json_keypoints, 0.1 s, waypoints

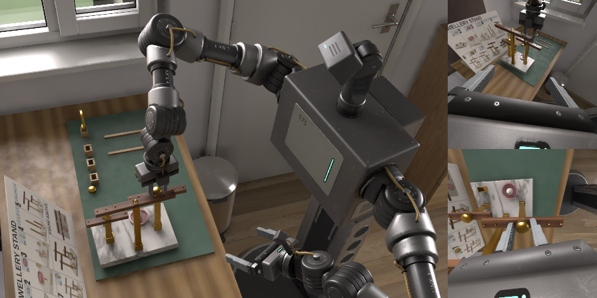R 507 -178 244, 0 0 -100, -100 -2 0, 33. L 416 141 357, 33 -83 -46, -94 -30 -13, 110. Base. Camera 885 645 1503, -38 -53 -76, -87 49 9
{"right": {"points": [506.9, -178.2, 363.7, 532.9, -177.6, 243.7, 480.4, -178.7, 243.8]}, "left": {"points": [376.5, 239.8, 411.8, 354.3, 121.0, 348.5, 477.1, 160.4, 365.0]}, "base": [0.0, 0.0, 0.000]}

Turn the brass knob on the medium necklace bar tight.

{"right": {"points": [507.0, -178.1, 365.1, 522.8, -157.6, 245.0, 490.4, -199.0, 245.2]}, "left": {"points": [375.8, 240.2, 412.1, 353.5, 121.4, 348.7, 476.3, 160.7, 365.3]}}
